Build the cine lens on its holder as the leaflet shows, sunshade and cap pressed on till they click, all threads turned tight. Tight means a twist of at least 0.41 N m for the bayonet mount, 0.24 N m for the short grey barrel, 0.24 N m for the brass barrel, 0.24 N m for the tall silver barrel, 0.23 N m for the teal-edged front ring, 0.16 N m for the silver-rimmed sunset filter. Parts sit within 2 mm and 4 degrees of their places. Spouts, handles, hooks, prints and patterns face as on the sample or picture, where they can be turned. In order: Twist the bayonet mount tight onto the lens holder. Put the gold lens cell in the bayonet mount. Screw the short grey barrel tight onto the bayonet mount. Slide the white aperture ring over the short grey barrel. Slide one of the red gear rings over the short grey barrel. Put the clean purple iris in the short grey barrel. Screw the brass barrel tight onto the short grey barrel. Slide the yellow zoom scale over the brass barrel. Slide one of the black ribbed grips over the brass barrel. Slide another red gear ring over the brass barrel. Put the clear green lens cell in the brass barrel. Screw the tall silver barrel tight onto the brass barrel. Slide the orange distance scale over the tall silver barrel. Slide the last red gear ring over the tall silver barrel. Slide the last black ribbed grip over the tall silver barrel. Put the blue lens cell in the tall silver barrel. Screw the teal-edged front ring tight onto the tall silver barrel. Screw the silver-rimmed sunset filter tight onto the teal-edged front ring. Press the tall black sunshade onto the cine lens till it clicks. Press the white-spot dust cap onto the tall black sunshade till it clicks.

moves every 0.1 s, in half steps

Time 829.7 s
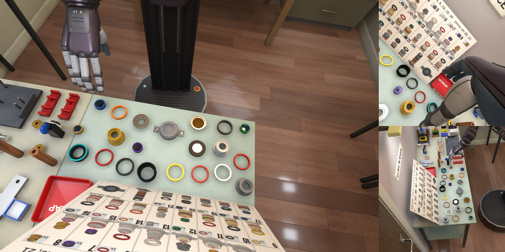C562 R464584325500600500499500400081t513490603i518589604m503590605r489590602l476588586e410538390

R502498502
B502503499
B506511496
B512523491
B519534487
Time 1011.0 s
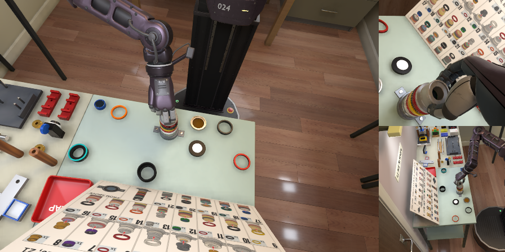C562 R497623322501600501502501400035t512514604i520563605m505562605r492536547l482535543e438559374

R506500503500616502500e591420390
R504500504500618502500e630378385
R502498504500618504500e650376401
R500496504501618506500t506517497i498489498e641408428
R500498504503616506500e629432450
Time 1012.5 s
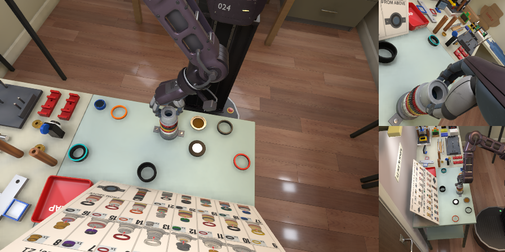C562 R497623323500600500400500494038t514513605i520564606m505562606r492536547l482536542e482530346

R502498500500494500500t500496500i500504500m500504500
R502498500500474500500t500494500i500506500m500507500r500500501l500500501
R500498500500446500500t500496500i500505500m500507500r500499503l500499503
R500498500500416502500t499499500i500503500m500504500r500497504l501498505e480480520
R500498502500398500500r500499505l500499503e453490529
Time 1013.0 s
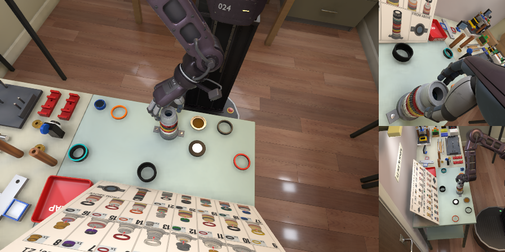C562 R497622323500600500410500455049t513508605i520570606m505570606r492534550l482534546e479528349

R502500502500386500500l500499504e408516540
R504500502500386500500r500500503l500499503e371546552
R504500500500384500500e353570572
R502500500500386500500r500500502e357580592
R502500500498384498500e371584607
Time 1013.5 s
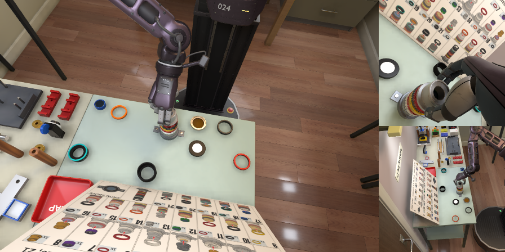C562 R498623323500600501485501401049t513509605i520570606m505570606r492534554l482533549e452538363

R500498500498386498500e402572601
R500498500500388500500r500500501e438542577
R502500500500392500500
R504498498500408498500e511458505
R503496494498430498500e513466495
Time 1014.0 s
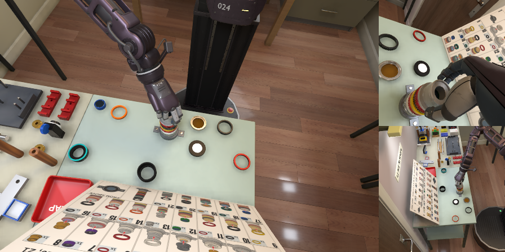C562 R498623323499600501565501424049t513509605i520570606m505570606r492534555l482533550e440543376

R501496494498444498500e502498498
R502500498498448500500e486538504
R502500502500440500500e477574507
R504500504500422500500e482588498
R502500504500402498500
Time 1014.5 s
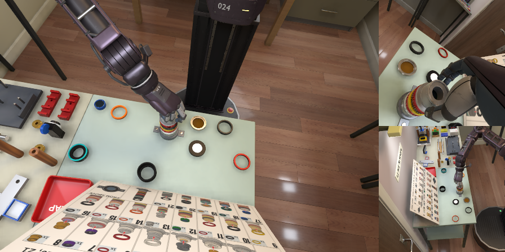C562 R498623322499600500595501468049t513509605i520570606m505570606r492534555l482533550e438553376

R504500502500390498500
R506498501500386498500
R506498501500384500500e550512426
R504500504500382500500e562490423
R502500504500382500500e574466422
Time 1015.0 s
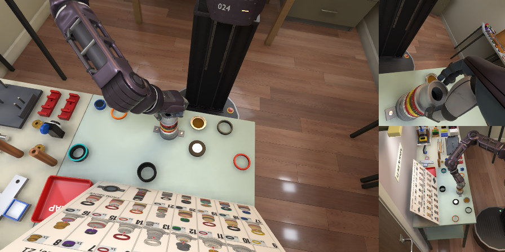C562 R498623323501600500581499559049t513509605i520570606m505570606r492534555l482533550e447559361

R502500504500386500500e590436424
R500498504498402502500e598414435
R500498502498426502500e590420454
R498496502498458502500
R498498502500482500500
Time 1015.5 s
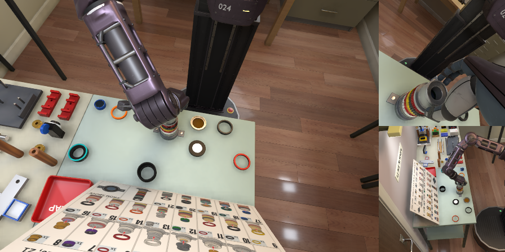C562 R498622323500600500531500595049t513509605i520570606m505570606r492534555l482533550e466544348

hold
hold
Rt500501500m500499500
R504498502500502502500t500505500i500496500m500495500e506492499
hold
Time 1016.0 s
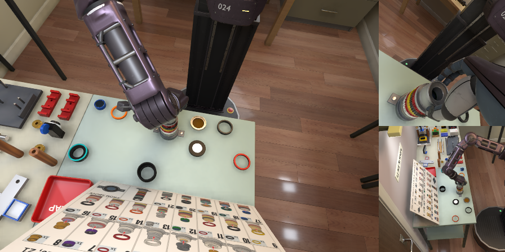C562 R498622323500600500531500595044t513511605i520568606m505567606r492534555l482533550e467544348

R502498502500502500500t500505500i500496500m500495500
Rt500499500i500495500m500494500
R502500502i500495500m500494500
Ri500494500m500494500
Ri500494500m500500499
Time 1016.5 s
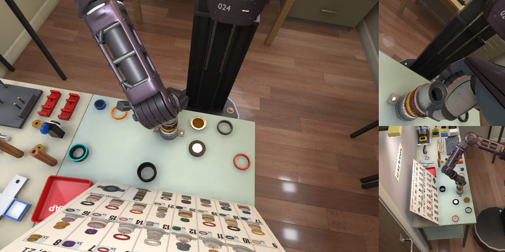C562 R498622323501600500531499595039t513510605i520562606m505561606r492534555l482533550e467544348

R502500500498504500500t500505500i500497499m500498499
R502500500498526500500t500512499i500495499m500495498r500500498l501500499e473516511
R502498500500554500500t501518497i499492498m500491498l501500498e447528528
R502500500500584500500t501515498m500492498r500500497e424540544
R502500500500604500500t501512498i499493498m500493498l500500498e408550564
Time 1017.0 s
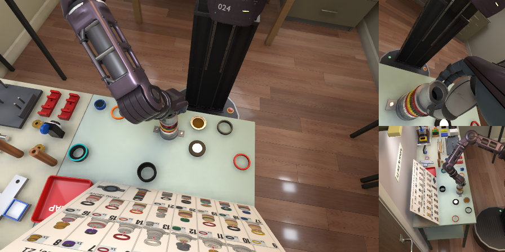C562 R498623323500600500566500575036t512513605i520561606m505561605r492534553l483533548e458548353

R502498500500612500500t502512498i499492498r500500498l500500498e408552576
R500498500500618500500t502515497m500492497r500500498e415544586
R500498500500618500500t503517497i498491498m500491497r500500498l500501498
R500498500500614500500t503517497r500500498
R500498500500608500500i498490498m500490497r500500498l500501498e461490565
